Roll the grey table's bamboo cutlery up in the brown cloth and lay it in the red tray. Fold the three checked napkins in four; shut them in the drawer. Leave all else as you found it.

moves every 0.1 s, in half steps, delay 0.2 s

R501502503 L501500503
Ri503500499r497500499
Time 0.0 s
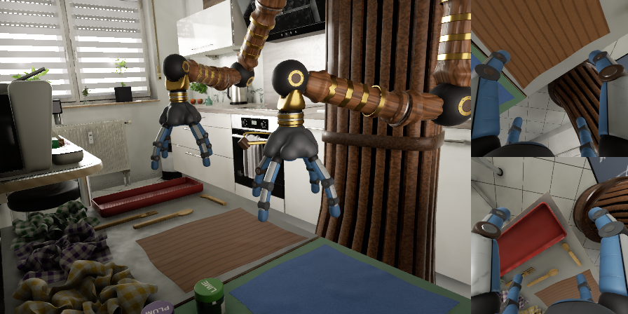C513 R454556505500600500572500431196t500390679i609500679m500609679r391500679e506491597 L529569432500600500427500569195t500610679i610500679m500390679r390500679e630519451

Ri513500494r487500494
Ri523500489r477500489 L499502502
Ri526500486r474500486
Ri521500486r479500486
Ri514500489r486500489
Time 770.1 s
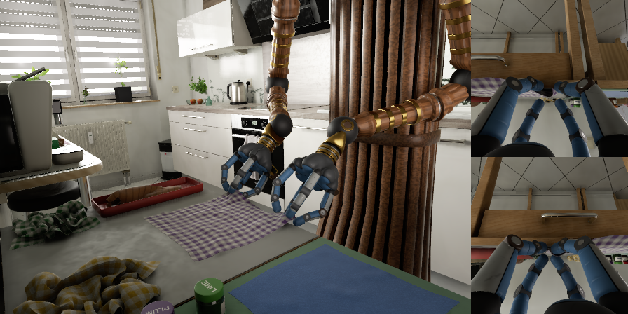C513 R492581488438564455506446416015t500481673i516500671m500515671r484500671e547504621 L528581439439565454579554471034t500525679i528500679m500471679r472500679e671508490

R505500505t500502500i498500500m500498500r502500500 L505500505t500495500i496500500m500505500r504500500
Ri498500500m500498500r502500500 L503500507i495500500m500505500r504500500
R503502505t500502500i498500500m500498500r502500500 L503502505t500495500r504500500
R505502505t500502500i497500500m500497500r502500500 L503502505i495500500m500505500r505500500
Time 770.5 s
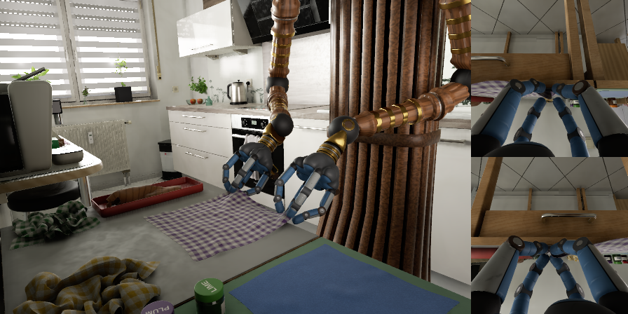C513 R492581489438564455506446416011t500483673i515500671m500514671r486500671e547504621 L529581439439565454579554471024t500520679i524500679m500476679r476500679e672507491

R505502505m500497499r503500499 L503502505t500495500i495500500m500505500r507500500
R503502505t500503499i496500499m500496499 L503502505t500496500i495500500m500505500r505500500
R503502505r503500499 L505502505t500495500i495500500m500506500r505500500
R505502505t500503499 L505502505t500495500i495500500m500506500r505500500
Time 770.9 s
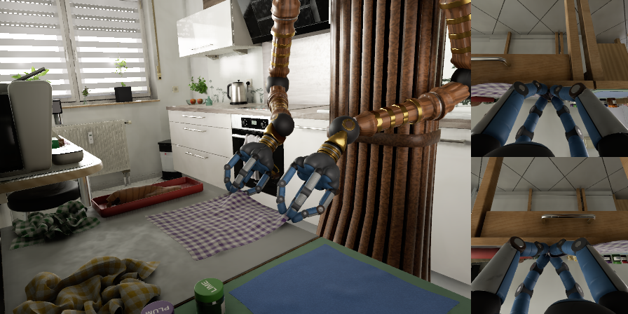C513 R493581489438564455506446416009t500484674i513500672m499513672r488500671e547503622 L530581440439565454579554471012t500514679i518500679m500482679r483500679e672507491

Rt500504499i496500498m501496498r503500499 L503502505t500495500i495500500m500506500r505500500
Rr504500499 Lt500494499i494500499m500507499r506500499
Ri495500498m501495498 Lt500493500i493500499m500508499r507500499
Rt500504498 Lt500492500i492500499m500507499r508500499
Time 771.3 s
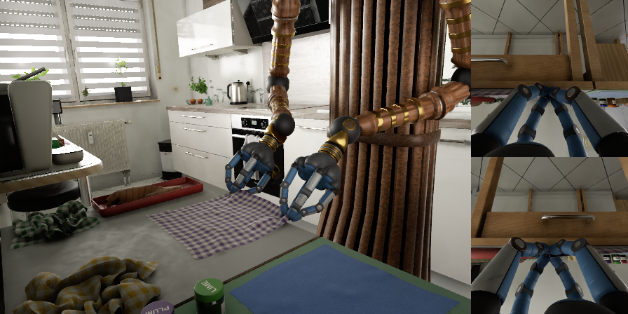C513 R494581490438564455506446416009t500485675i513500672m499513673r488500672e547503622 L530581440439565454579554471004t500510680i514500680m500486681r486500680e673507492

Rt500505498i494500498m501494498r505500498 Li490500500m500504498r510499500
Rm501494497 L502500502i488500498r512499498
Lt500490495i488500492m500515494r513500492
Rt500506497i493500496m501493496r506500497 Lt500485492i481500487m500523490r520500486
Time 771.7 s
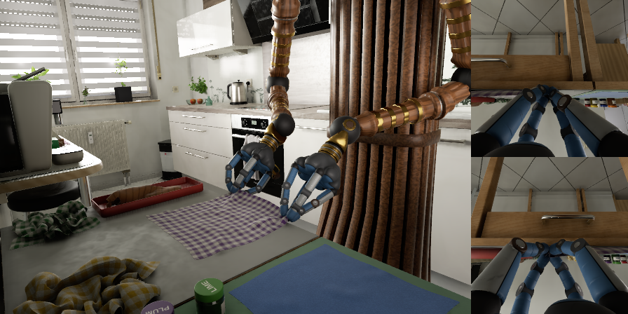C513 R494581490438564455506446416008t500485675i513500674m499513674r489500673e547503622 L531581440439565454579554471003t500508683i512500684m500485682r487500685e673507492

Lt500480490i475500482m500529486r526500482
Lm499529485
hold
hold
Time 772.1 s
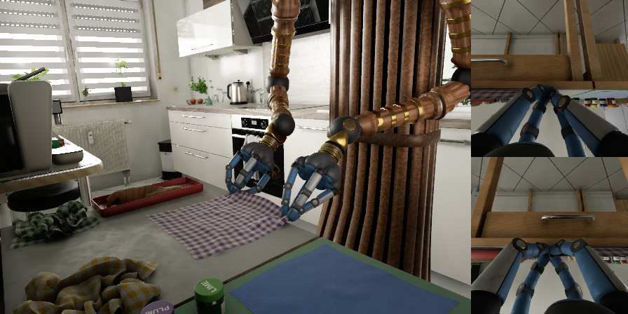C513 R494581490438564455506446416008t500485676i513500674m499513674r489500673e547503622 L531581440439565454579554471000t500506682i512500682m501488684r487501682e673507492

hold
R500498502500500498500 L500498502
R498492502 L498492502500500498500
R494486499503500497500 L495484497501500496500
R493482496503500495500 L491480496503500495500
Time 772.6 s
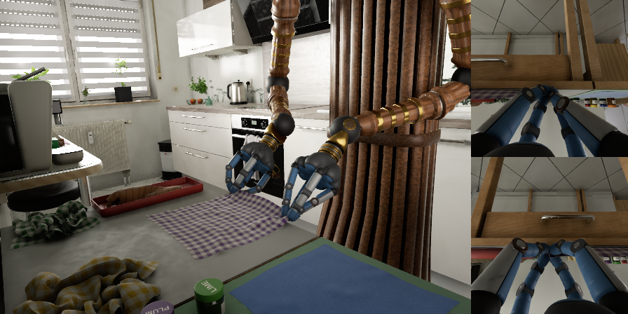C513 R494581490439565455505446416008t500485676i513500674m499513674r489500673e547503622 L530581440439565454579554471000t500507682i512501682m501488684r487502682e673507492

R491478494504500493500 L489478494503502495500
R487474495506500493500 L489474494503502495500
R485474493506500493500 L487474493506500493500
R485476493506500493500 L486474491506500493500
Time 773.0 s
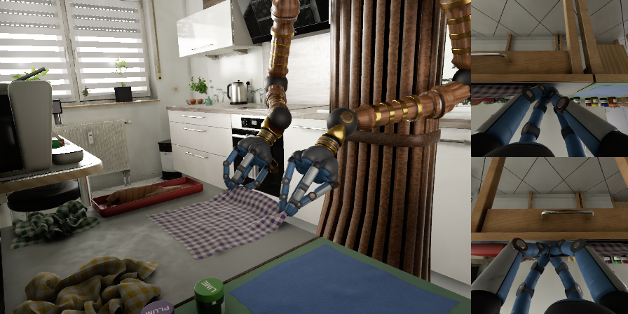C513 R492577489441568456503448415008t500485676i513500674m499513674r489500673e545503622 L529576439441568456581552471000t500507682i512501682m501488684r487502682e672508489

R485476493506500493500e480514471 L484474490506500491500
R484476490506500491500 L486476491506500489500
R482478490506500491500m501492496 L484476490506500491500
R482476490506500491500 L484478490506500491500
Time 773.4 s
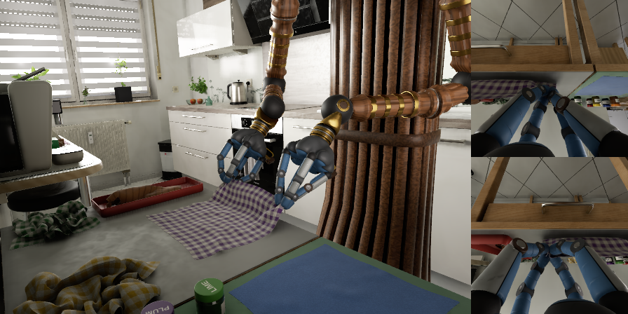C513 R489571486445573459500452412008t500485676i513500674m499513674r489500673e542504619 L526571437445573460583548474000t500507682i512501682m501488684r487502682e668510485

R482478490508500491500 L480478488506500489500
R482478490508500491500t500506497 L480480488506500489500
R482480490506502491500 L482482488506500491500
R483486492506502493500i492500496 L486484491506498493500
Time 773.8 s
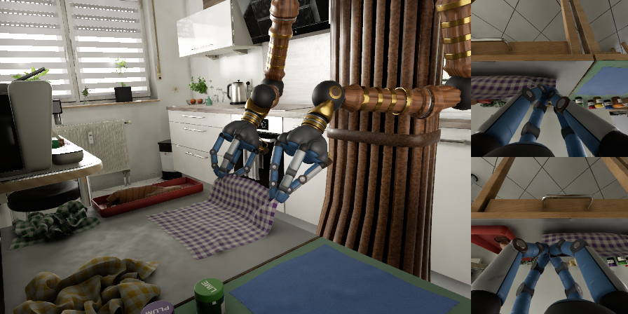C513 R485566484451579464497457410008t500485676i513500674m499512674r489500673e540507614 L522565434450579464587543476000t500507682i512501682m501488684r487502682e660514482

R489490494503500495500 L489488494503498495500
R493492496503500497500 L493492496503500497500
Rr506500497 L496496499
R498500502500500500500 L500500502500500498500
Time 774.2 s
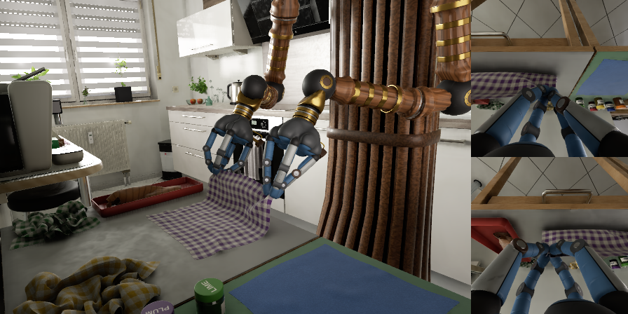C513 R482562481456583467495461408007t500486676i513500674m499513674r489500673e540510607 L519562431455583467589539478000t500507682i512501682m501488684r487502682e652516479

Rt500507497
hold
R501502504m501491496r507500497
Rt500507496
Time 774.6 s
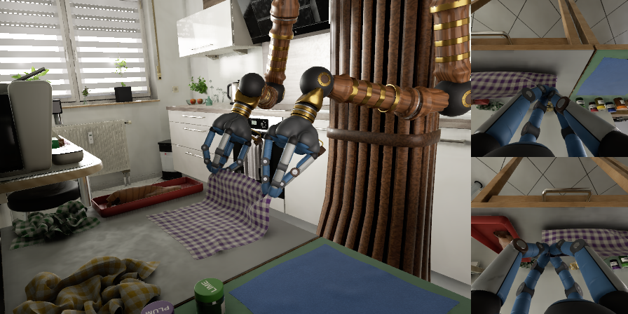C513 R481561481456584468494462408007t500486676i513500674m499513674r489501673e540511606 L518561431456584468590539478000t500507682i512501682m501488684r487502682e651517478

Ri491500495
Rm501490495r507500496
Ri490500495
hold
Rt500507496
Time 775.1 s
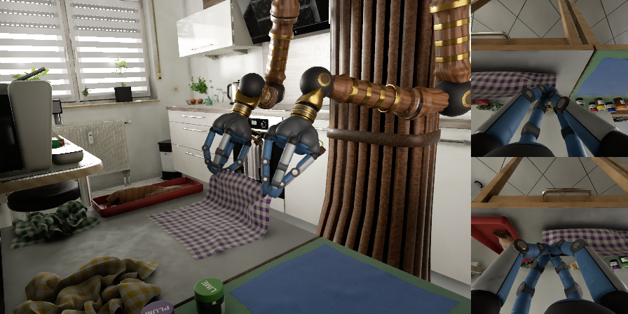C513 R481561481456584468494462408006t500487676i513500674m500512675r491499673e540511606 L518561431456584468590539478000t500507682i512501682m501488684r487502682e651517478

hold
R500500502r506501496 L500500502
R496498499500500498500 L497496497500500498500
R491492496503500495500 L491492494503500495500
R483488492506500491500r506501497 L484486490506500493500
R476484489508500490500 L477484485508500490500
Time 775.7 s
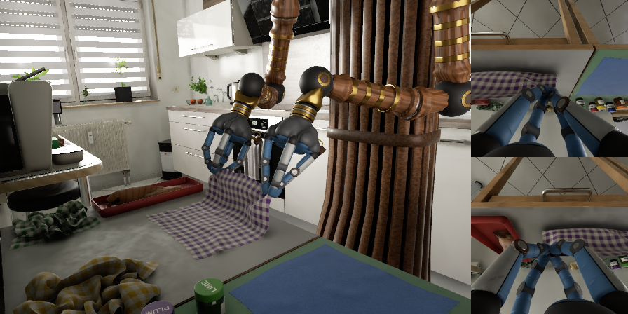C513 R481561481457584468494462408006t500487676i513500675m499512675r491499673e540511605 L518561431457584468590538478000t500507682i512501682m501488684r487502682e650517478

R471484484508500490500e500528412 L472484480509500486500
R467486481511500488500e505528399 L470484479509500486500
R467488481511500486500 L468488479509500486500
R467492481511500486500 L468494477512498484500
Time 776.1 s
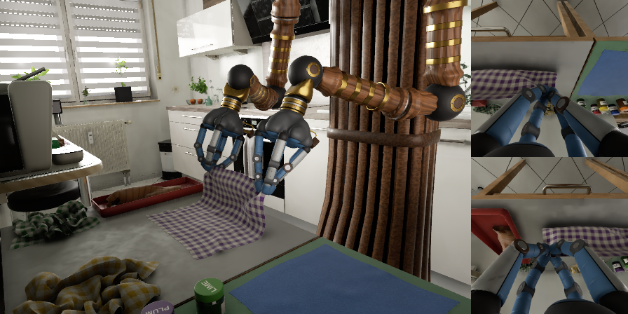C513 R476558477464589473491468406006t500487676i513500675m499512675r492499673e540515594 L513558427463589473593532480000t500507682i512500682m501488684r487502682e638519473

R465496480511502488500 L468496477512498484500
R463498480511502488500 L467496475509500486500
R463500480511500488500 L467498475509500486500
R465502480511502488500 L466500476511500486500
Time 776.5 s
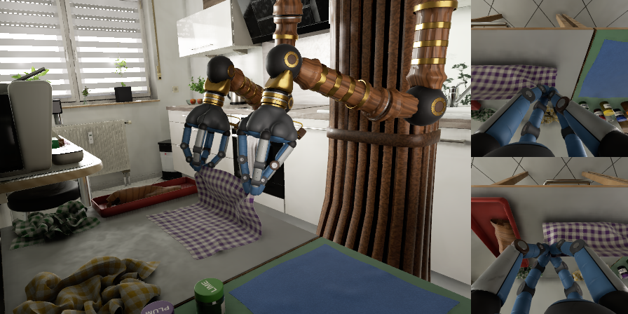C513 R468556472475595482488478403006t500487676i513500675m499512675r492500673e545520565 L505556421475595481596522483000t500507682i512500682m501488684r487502682e617520464

R467504481511502488500 L468504477511500486500
R467508481509500488500 L468508477509500488500
R467514481508500490500 L468514477507500487500
R467518481510502492500 L470518477507500487500
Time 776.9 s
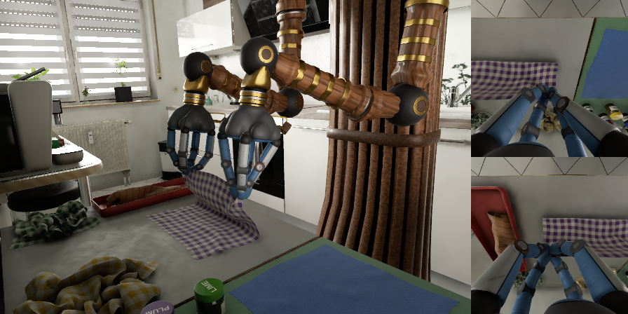C513 R460557466486598489486487402006t500487676i513500675m499512675r492500673e548517538 L498556416485598489598513484000t500507682i512500682m501488684r487501682e602517456

R469520481510502492500e479462395 L472522480508500490500
R471520482508500490500 L474524480508500490500
R473522482508500491500 L474524478506500489500
R473524484508500493500 L474524480506500491500
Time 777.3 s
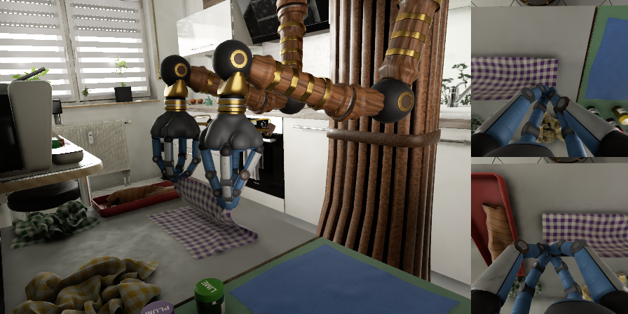C513 R454560462494600495485494401006t500487676i513500675m499513675r492500673e545513523 L492560411493600495599506485000t500507682i512500682m501488684r487501682e593514452

R475526484506500493500 L475526482506498491500
R476526487506502493500 L479528485506498491500
R480526490506502493500 L481528486504500493500
R484524490503500495500 L484526488503500495500
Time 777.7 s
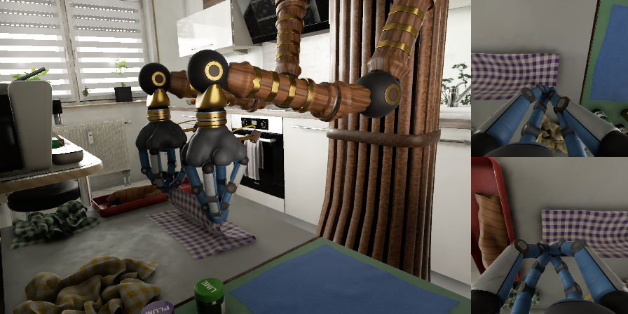C513 R448566457501600501486501401006t500487676i513500675m499513675r492500673e539506510 L486565407501600501599499485000t500507682i512500682m501488684r487501682e582509446

R489518496503500497500 L490520492503500497500
R492512498 L495514497
R498506502 L498506500500500500500
hold
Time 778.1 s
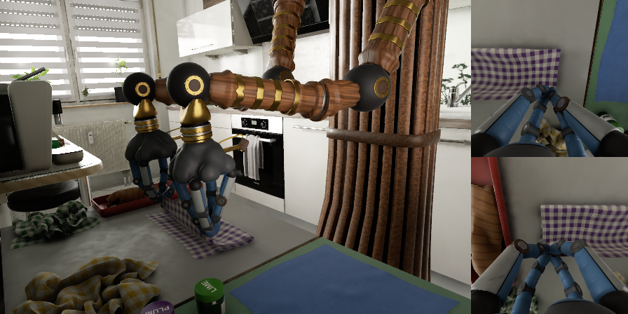C513 R444571455507600505485506401006t500488676i513500675m499513675r492500673e532501504 L482570404507600505599494485000t500507682i512500682m501488684r487501682e575505442

hold
R501502504500500500500 L503504503
hold
hold
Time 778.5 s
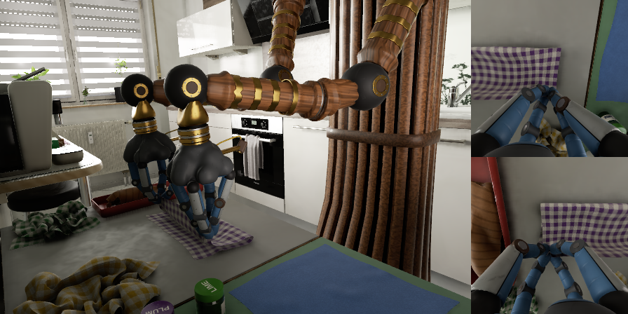C513 R444571454507600505485506401006t500487676i513500675m499513675r492500673e532501504 L481571403507600506599494485000t500507682i512500682m501488684r487501682e574505442

R501506504 L500506500
R499508504 L498508500498500498500
R496508501502502498500 L495510497
R492510498503500497500 L493512496500500498500
